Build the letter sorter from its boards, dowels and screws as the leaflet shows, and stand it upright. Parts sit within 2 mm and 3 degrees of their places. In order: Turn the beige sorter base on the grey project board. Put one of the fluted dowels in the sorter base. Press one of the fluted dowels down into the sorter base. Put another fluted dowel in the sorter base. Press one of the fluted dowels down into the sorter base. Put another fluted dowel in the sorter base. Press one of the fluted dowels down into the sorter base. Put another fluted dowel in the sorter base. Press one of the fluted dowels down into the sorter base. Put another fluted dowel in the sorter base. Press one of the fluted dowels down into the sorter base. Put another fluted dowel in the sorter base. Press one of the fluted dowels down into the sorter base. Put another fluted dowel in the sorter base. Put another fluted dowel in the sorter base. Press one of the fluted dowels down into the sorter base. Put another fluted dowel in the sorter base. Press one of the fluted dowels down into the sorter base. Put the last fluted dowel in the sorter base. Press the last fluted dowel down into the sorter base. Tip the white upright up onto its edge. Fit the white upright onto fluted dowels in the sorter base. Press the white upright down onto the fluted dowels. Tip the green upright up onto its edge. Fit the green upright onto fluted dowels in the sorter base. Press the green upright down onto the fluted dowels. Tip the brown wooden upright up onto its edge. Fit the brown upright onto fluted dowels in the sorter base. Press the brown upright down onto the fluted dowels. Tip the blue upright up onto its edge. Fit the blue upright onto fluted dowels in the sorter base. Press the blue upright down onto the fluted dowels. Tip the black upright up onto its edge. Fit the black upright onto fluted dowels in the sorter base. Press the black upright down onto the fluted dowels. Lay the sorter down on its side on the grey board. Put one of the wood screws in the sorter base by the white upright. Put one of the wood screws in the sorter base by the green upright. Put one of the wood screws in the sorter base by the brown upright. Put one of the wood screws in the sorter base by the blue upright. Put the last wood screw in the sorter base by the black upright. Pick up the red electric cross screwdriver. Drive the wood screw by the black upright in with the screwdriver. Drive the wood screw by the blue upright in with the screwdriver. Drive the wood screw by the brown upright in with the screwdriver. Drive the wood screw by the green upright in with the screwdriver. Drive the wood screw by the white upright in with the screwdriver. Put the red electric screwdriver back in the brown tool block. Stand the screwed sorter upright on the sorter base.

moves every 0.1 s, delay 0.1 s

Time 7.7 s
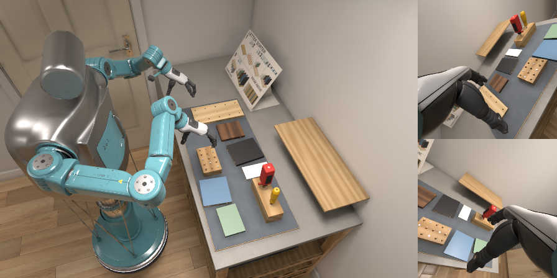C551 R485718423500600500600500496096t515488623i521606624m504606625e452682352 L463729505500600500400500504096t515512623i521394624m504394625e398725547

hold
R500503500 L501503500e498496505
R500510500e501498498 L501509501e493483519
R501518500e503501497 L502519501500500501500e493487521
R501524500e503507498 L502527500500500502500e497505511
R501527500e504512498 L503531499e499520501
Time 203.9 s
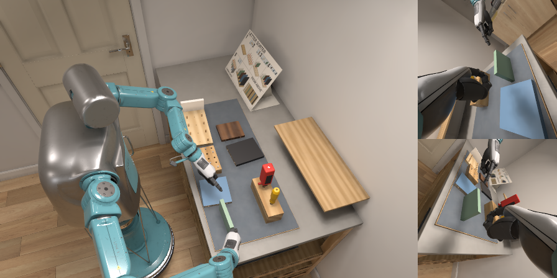C551 R521771341529595509522484596000t532578594i528610621m505540564e442707287 L499771414530595509431515570000t533422594i529390621m505460564e446730497

hold
hold
Lt500502503i499501501m500500501
Lt498517517i497501501m500502513
Lt493545530i495503502m500487543
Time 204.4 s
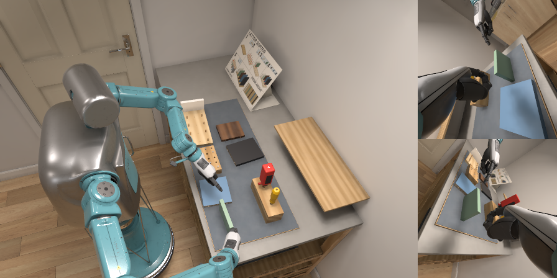C551 R521771341529595509522484596000t532578594i528610621m505540564e442707287 L499771414529595509430515570000t533424597i528390622m505460565e446730497

Lt488570527i494504503m499453557
Lt485570511i495503502m499441543
Lt488548498m499453516
Lm499473501
Lm500487499
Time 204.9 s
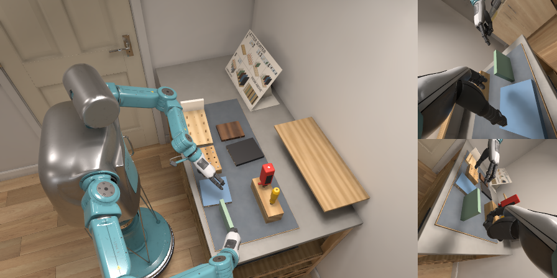C551 R521771341529595509522484596000t532578594i528610621m505540564e442707287 L499771414529595509430515570093t516507625i521394624m504404626e446730497

Lm500493500
hold
Rt500497504m500500501
Rt499480520i497499502m500499517
Rt493452531i495497503m500516546
Rt488433526i494496503m499544556
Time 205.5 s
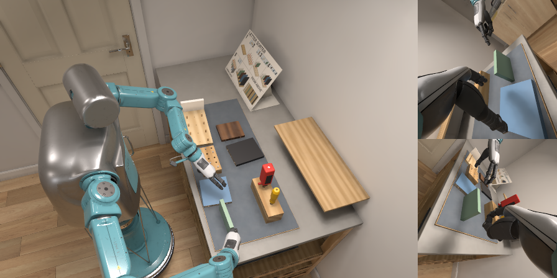C551 R521771341529595509522484596000t532572602i528610622m505539569e442707287 L499771414529595509430515570096t515512623i521394624m504394625e446730497

Rt485433509m499563539
Rt489454497m499550514
Ri499500500m499527501
hold
Rm500503500
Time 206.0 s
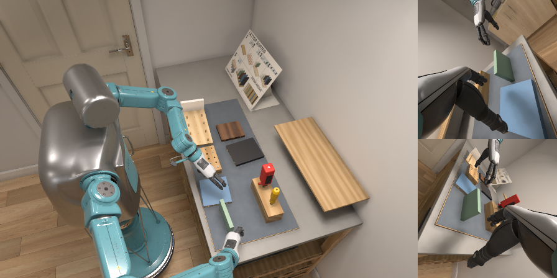C551 R521771341529595509522484596096t516491624i522605624m504603626e442707287 L499771414529595509430515570096t515512623i521394624m504394625e446730497

hold
hold
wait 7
R499500504500503501500t500510502i500496502m500496500 Lt500491501i500504501m500505500
R499500508500506502500t500516502i500490501m500490500 Lt500485501i500510501m500510500
R498499514501510503500t499516501i500488501m500488500 Lt500484501i500512501m500512500
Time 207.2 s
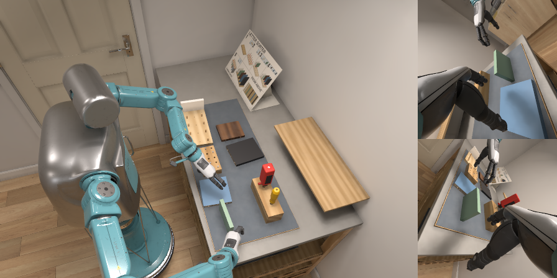C551 R521771342529595508525484596095t516493624i521603625m504604625e442707287 L499771414529595509430515570095t515507624i521397625m504397625e446730497

R497498519501514504500t499511500i500488500m500488500 Lt500487500i500512500m500512500
R496498522501517505500t500510500i500489500m500488500 Lt500487500i500511500m500512500
R495498524501518505500t500512500i500489500m500488500 Lt500486500i500511500m500512500
R495498525502518506500t500506500i500489500m500488500 Lt500487500i500512500m500512500
R496497525502518506500t500503500i500496500m500495500 Lt500490500i500512500m500512500
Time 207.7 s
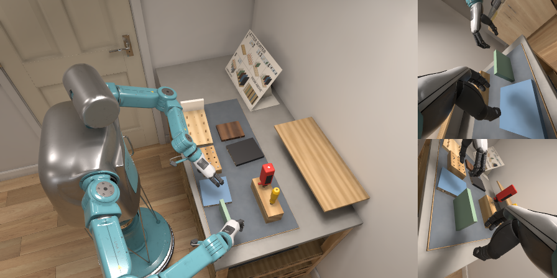C551 R519771352522597503551486585055t515514625i521583626m504584626e443707287 L499771414529595509430515570052t515484624i521417626m504416625e446730497

R496497524501518506500t500502500i500495500m500495500 Lt500498500i500512500m500512500
R496498524501519505500t500503500 Lt500499500i500505500m500505500
R497498523502519505500t500504499i500495499m500497499 Lt500498500i500504500m500504500
R497498523502519506500t501519496i499486497m500492498e519506512 Lt500501500i500501500m500501500
R496498524501519506500t500500499i500501500m500499500 Lt501496499i500505499m500503499
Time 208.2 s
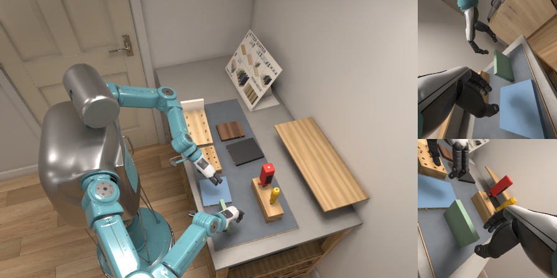C551 R516770365512599500577491563042t515519624i521575625m504576625e449711291 L499771414529595509430515570033t515478624i521430626m504429626e446730497

R496497524501518505500t500495501i500505501m500502501 Lt500498500i500501500m500501500
R496499523501517505500 Lt500495499i500504499m500502499
R497500521501516505500i500502500 Lt501488497i500507498m500504499
R497503517501513504500 Lt500501500i500498500m500500501
R498506512501509503500 Lm500499501
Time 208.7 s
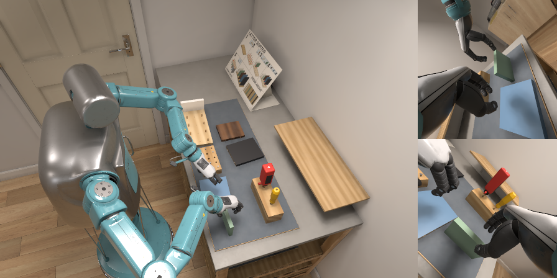C551 R514769377502600499593498536044t515517624i521576625m504576625e460716300 L499771414529595509430515570020t516469622i521436624m504433624e446730497

R498507506500505502500
R499507502 Lm500499500
hold
hold
hold
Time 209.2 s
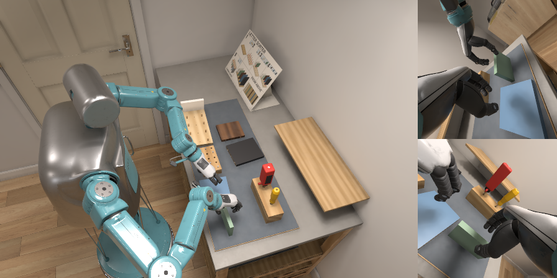C551 R513772379500600499595500530044t515517625i521576625m504576625e464718303 L499771414529595509430515570030t515476624i521431625m504431626e446730497

R500503499
R500506499501500500500
R501510500
R501512500
R500513500
R499513500
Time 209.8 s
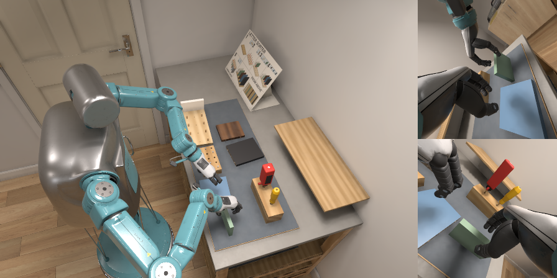C551 R514776379500600500595500530044t515517625i521576625m504577625e463720303 L499771414529595509430515570030t515476624i521431625m504431626e446730497

R499511500
R500508500
hold
R500501500
hold
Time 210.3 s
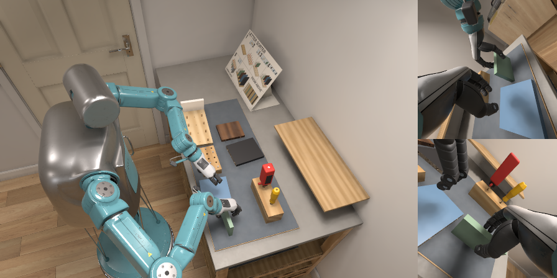C551 R514781379500600500595500530044t515517625i521576625m504577625e463722304 L499771414529595509430515570030t515476624i521431625m504431626e446730497

Rt500506500i500495500m500495500
hold
Rt500506500i500496500m500495500
Rt500505500i500496500m500495500
Rt500504500i500496500m500495500
Rt500504500i500496500m500494500
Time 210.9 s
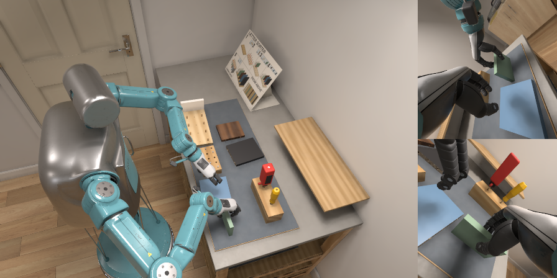C551 R513781379500600500595500530031t515524625i521571625m504570626e463722304 L499771414529595509430515570030t515476624i521431625m504431626e446730497

Rt500505500i500496500m500494500
Rt500505500i500496500m500494500
Rt500505500i500496500m500494500
Rt500505500i500496500m500494500
Rt500505500i500496500m500498500
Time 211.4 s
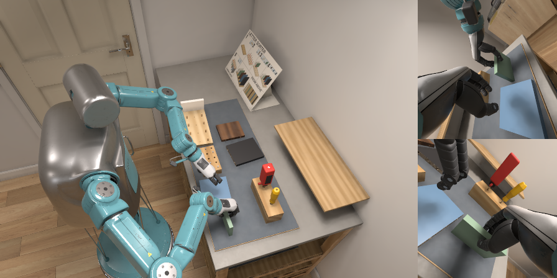C551 R513781379500600500595500530017t516531625i521564625m504561626e463722304 L499771414529595509430515570030t515476624i521431625m504431626e446730497

Rt500500499i500496500m500500499
Ri500495500
Rt500506499i500499500m500496499
Rt501515496i500495498m500494498
Rt502522493i500491496m500492497
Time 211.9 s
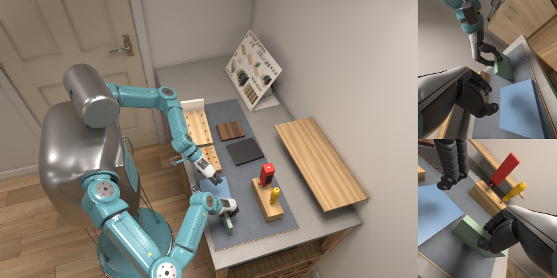C551 R513781379500600500595500530014t515531625i521560626m504560625e463722304 L499771414529595509430515570030t515476624i521431625m504431626e446730497

Rt502523492i499488495m501491496
hold
hold
Rt501521492
Ri500487495
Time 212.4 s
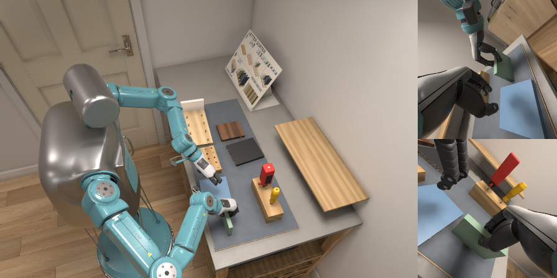C551 R513781379500600500595500530010t516535624i520560625m505560626e463722304 L499771414529595509430515570030t515476624i521431625m504431626e446730497

hold
hold
hold
R500494500
R500488500
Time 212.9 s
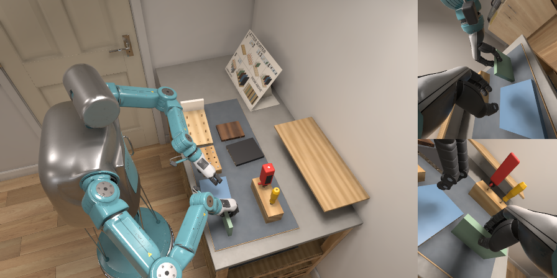C551 R513780379500600500595500530010t516534624i521560625m505560626e463722304 L499771414529595509430515570030t515476624i521431625m504431626e446730497

R500485500
R500485500
R500486500
R500486500
R500483500
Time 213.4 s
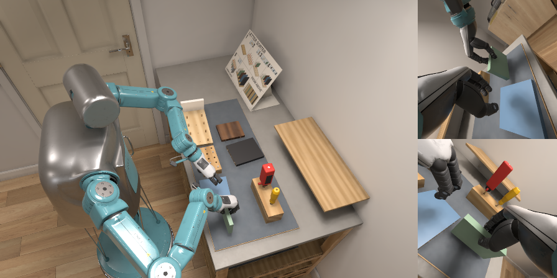C551 R513773379500600500595500530010t516534624i521560625m505560626e463719303 L499771414529595509430515570030t515476624i521431625m504431626e446730497

R500481500
R500482500
R500486500m500490495
R500492500
R500497500
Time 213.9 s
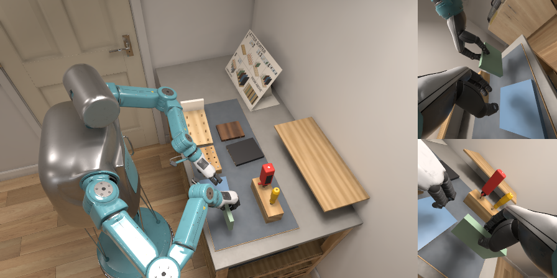C551 R513765379500600500595500530010t516534624i521560625m505560626e463717303 L499771414529595509430515570030t515476624i521431625m504431626e446730497

hold
hold
R500495500
R500491500e501493499
R501487500
R500486500
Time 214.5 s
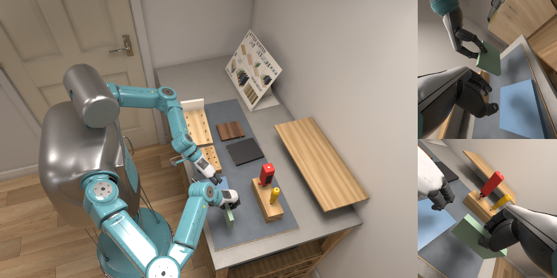C551 R513762379500600500595500530010t516534624i521560625m504560625e464715303 L499771414529595509430515570030t515476624i521431625m504431626e446730497

R500487500
R500489500
hold
R500497501
hold
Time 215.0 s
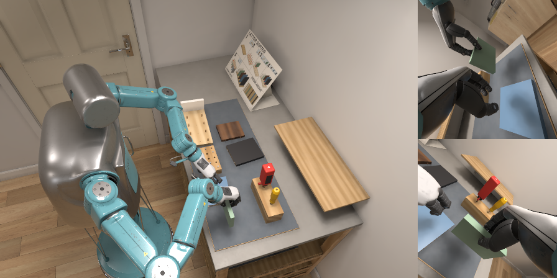C551 R513757379500600500595500530010t516534624i521560625m504560625e464713303 L499771414529595509430515570030t515476624i521431625m504431626e446730497

hold
Rt502520493
B500503500
B500512500
B500525499
R499499502 B500537499
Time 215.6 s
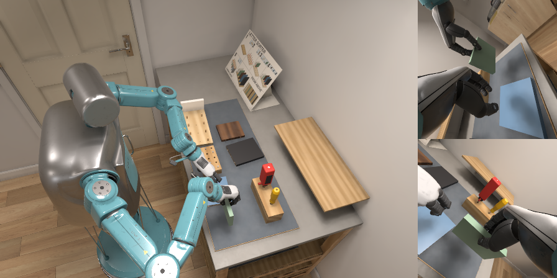C551 R513757382500600501595500530010t516534625i521560625m504559625e464713305 L498771417529595509430514570030t515476624i521431625m504431626e445730499

B499547499
B499555498
B500560498
B500561498
B499561499
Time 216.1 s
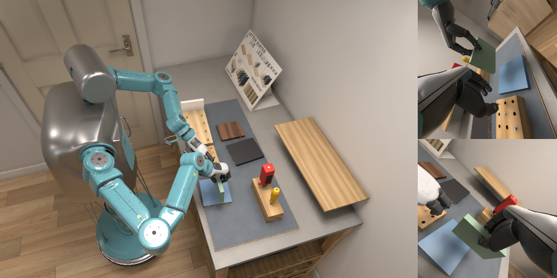C551 R504757409500600500596500529010t516534625i521560625m504559625e456713330 L490771445530595509431515571030t515476624i521431625m504431626e438730524

B499558499
B500552498
B500543498
B500533499
B500521500
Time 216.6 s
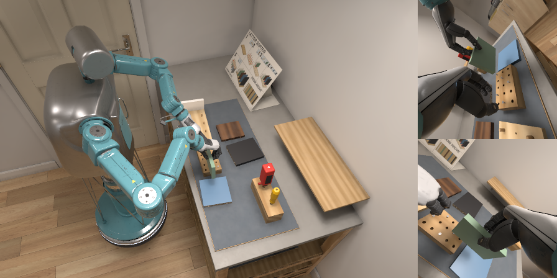C551 R497757437500600500596500529010t516534625i521560625m504559625e447713359 L483771472530595509431515571030t515476624i521431625m504431626e431730553

B500509500
hold
hold
hold
hold
